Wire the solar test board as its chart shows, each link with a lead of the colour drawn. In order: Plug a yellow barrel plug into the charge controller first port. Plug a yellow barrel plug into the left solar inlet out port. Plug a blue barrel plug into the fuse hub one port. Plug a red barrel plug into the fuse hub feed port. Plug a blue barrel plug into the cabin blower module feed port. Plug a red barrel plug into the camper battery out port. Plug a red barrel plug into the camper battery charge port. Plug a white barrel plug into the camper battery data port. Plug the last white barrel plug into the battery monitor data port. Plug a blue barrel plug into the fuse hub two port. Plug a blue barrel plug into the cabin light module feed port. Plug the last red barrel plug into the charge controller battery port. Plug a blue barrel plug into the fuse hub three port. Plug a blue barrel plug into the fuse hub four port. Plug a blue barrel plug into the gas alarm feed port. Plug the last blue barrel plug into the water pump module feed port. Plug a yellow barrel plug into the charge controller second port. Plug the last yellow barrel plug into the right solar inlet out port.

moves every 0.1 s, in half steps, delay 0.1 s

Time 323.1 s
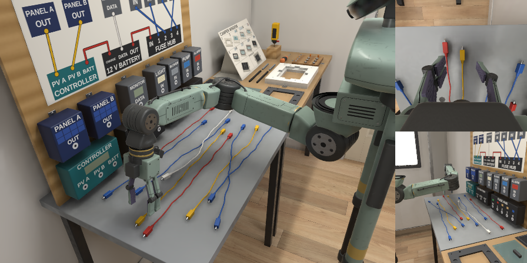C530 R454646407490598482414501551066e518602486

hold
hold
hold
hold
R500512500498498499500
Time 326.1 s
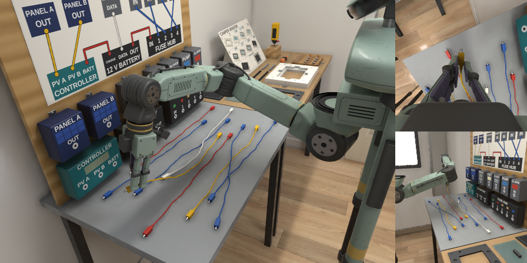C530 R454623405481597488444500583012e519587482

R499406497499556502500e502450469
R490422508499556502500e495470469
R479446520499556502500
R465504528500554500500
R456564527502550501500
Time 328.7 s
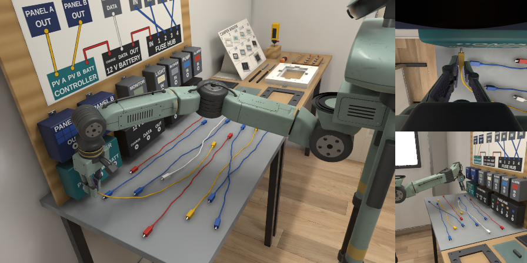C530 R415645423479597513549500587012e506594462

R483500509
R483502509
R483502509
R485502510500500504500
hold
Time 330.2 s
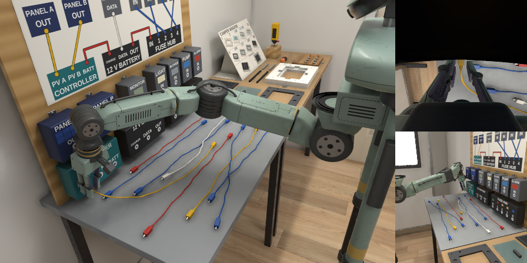C530 R414645424478597513549500587024e506594461

R523482486500502500500
R540472480500504500500
R557464476498506499500e520470526
R578468486498516499500e529464541
R607480504498532499500e540466561
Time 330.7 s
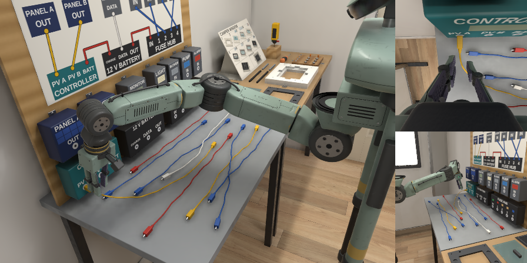C530 R424638420478597513553500585024e508590465

R622494527499544497500e551474575
R624498549499550497500e559474577
R615502572498552496500e566478580
R604502591498552496500e574482579
R597502603498552496500e582486577
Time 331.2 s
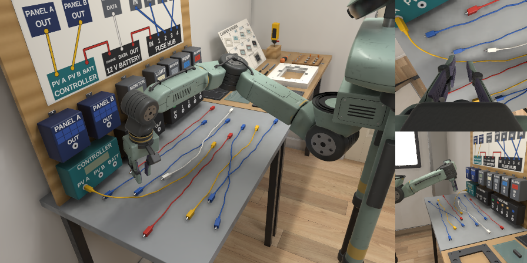C530 R455637432485597520583501556024e523582484

R590502606498550496500e586490570
R588502606498550496500e591492566
R591502609499552497500e598492562
R590502606499550497500e602494552
R588502606499550497500e606496545
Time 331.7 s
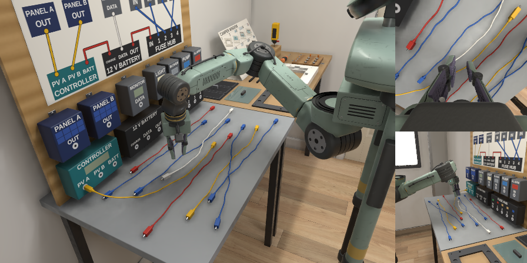C530 R480637460496597523599501512024e548579504

R589502608498550496500e610498538
R587500608499550497500e611500532
R578508603498548499500e605504524
R563520589498542499500
R541530564499530497500
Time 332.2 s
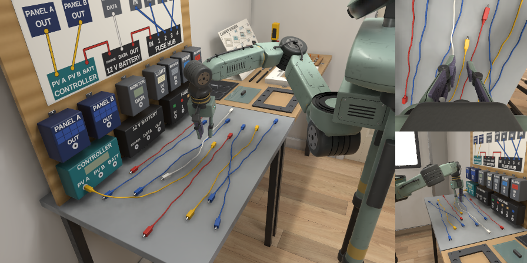C530 R502639488506598520595501468024e578579513

R516536528501514498500
R503530507
hold
R500502500
R500500500500502500500
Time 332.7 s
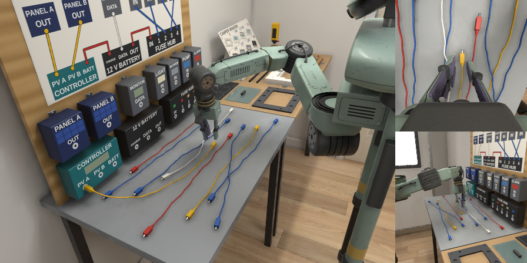C530 R506645494509598519591500459024e584583515

hold
R500500500500500500500
R501508498
R500522496
R500536496
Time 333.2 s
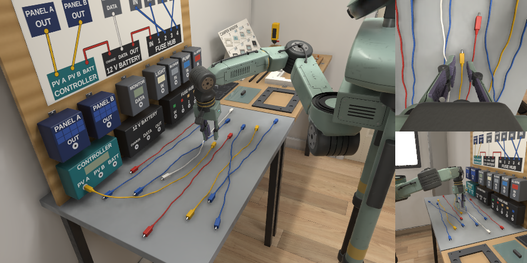C530 R506646494509598519591500458024e584583516

R499540497
R499534497
R501526498e497504501
R500518500
hold
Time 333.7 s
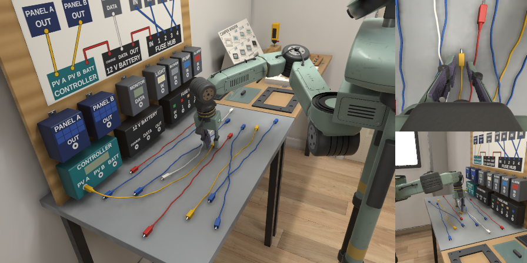C530 R506655493509598519591500458024e583587517

R500504500
R500504500500500500476
hold
hold
hold
hold
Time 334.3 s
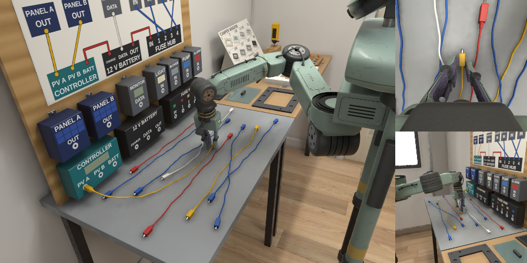C530 R505655493508598520591501458015e583587517

hold
hold
hold
R503480499
R499458495499496497500
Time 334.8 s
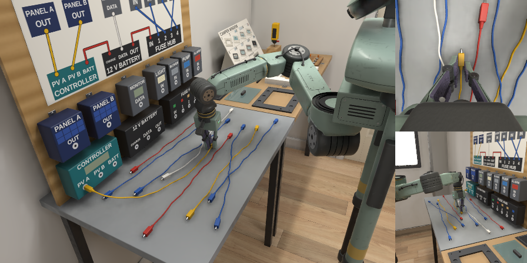C530 R505656493508598520591501458012e583587517

R479438473500484500500
R458432446500472500500
R440440424503462499500e425470478
R426448409503456499500e406470469
R423456402500452500500e402478464
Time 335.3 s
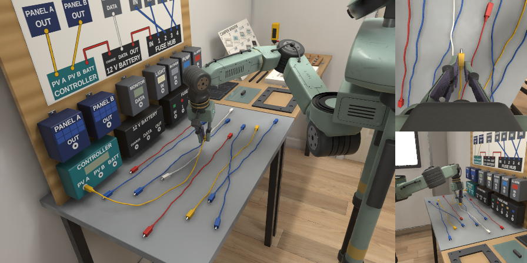C530 R498641483505598521597500476012e574581513

R423456402500452500500e405484459
R422456401502452501500e407486453
R423456402501452503500e412488449
R423456402499452502500e416488445
R422454401499452502500e417488436
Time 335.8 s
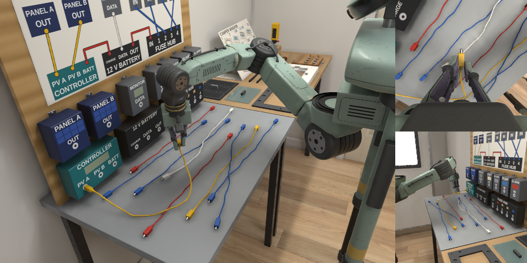C530 R477629456496597523598499521012e547576501

R423458402501454503500e423490430
R422456401501452503500e426494425
R423456402501450503500e431496421
R422456404501452503500e437496418
R415458416501454503500e443498417
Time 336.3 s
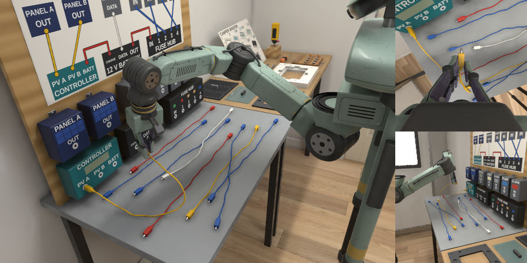C530 R456616429486597519579499562012e526574482

R410464436501458503500e451502419
R406476474501468503500e462512435
R409488511500478504500e472514453
R416496536500486504500e477516465
R424500545501492503500e480514467
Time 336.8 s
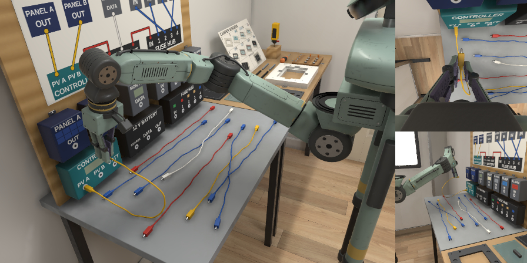C530 R432608417480597513554500584012e513575461

R442502538501496503500
R462502528501498503500
R481502516
hold
hold
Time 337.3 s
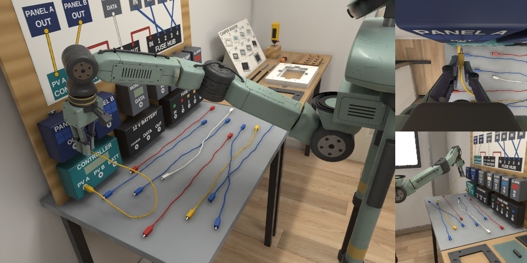C530 R419608424479597512550500587012e509578454

R501500503
hold
hold
R493500503
R487500506
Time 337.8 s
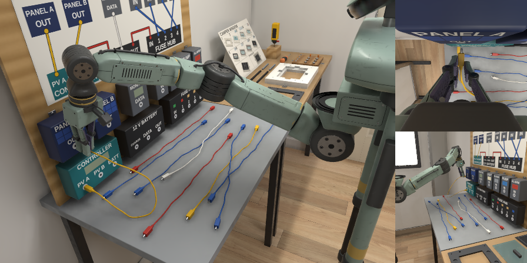C530 R419608425478597512550500587012e509578454

R486502508
R485502510
R485500510
R485500510502500501500
R484502511
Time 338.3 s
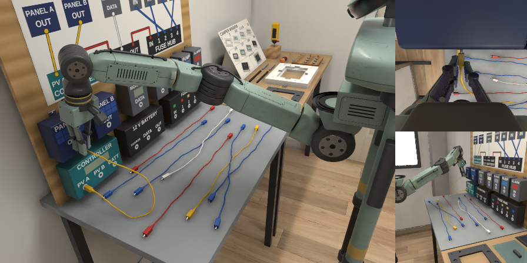C530 R416608426479597512550500587012e508579450

R484502511
R485502510
hold
R496502502
R503500499
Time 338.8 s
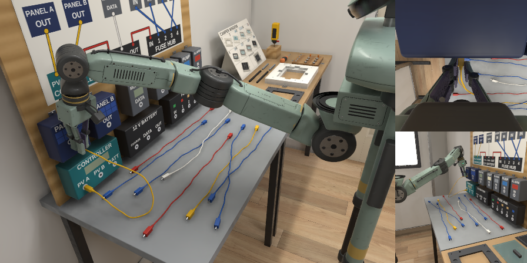C530 R414608427480597512549500587012e507579448

R504500500
hold
hold
R500500500500500500500
hold
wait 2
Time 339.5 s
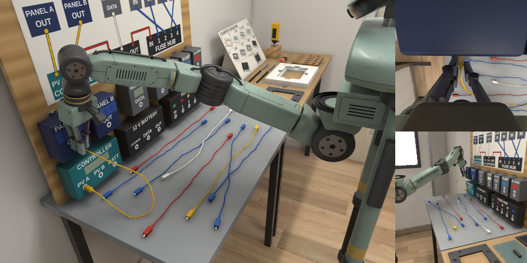C530 R414608427478597512549500587012e507579450

R500500500500500500512
hold
hold
hold
R503498499
R514490492500502500500
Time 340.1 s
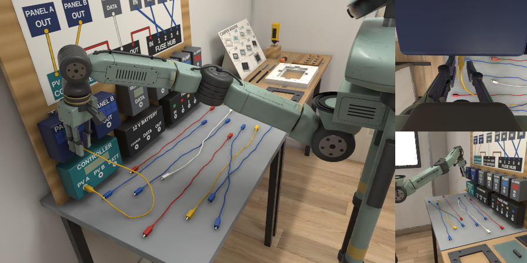C530 R414608427478597512549500587024e507579450

R530480485
R548472482499504497500
R564470487499508497500
R578490521498520499500e538480577
R587516564498530499500e554488607
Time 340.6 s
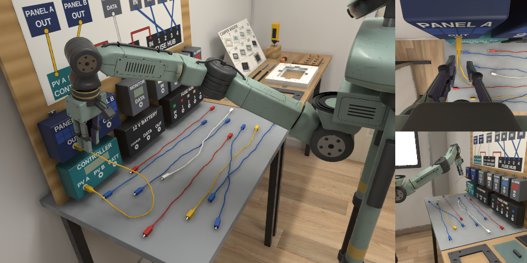C530 R424603424479597513552500585024e511575457

R594536592499536497500e564498618
R593540598499540497500e569506610
R593542598498540496500e575508601
R593542598498540496500e578510591
R592540595498540496500e581512582
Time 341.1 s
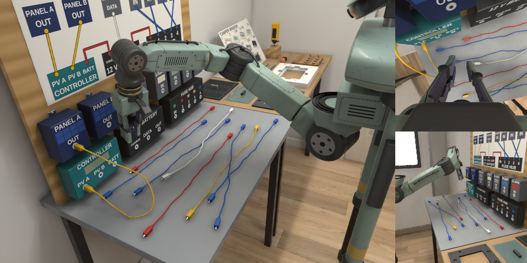C530 R449611445483597519577501564024e529575486

R590540594499540497500e585512572
R593542598499540497500e592514567
R591540597498538496500e595516560
R593540598498540496500e598518554
R593540598499540497500e600518546
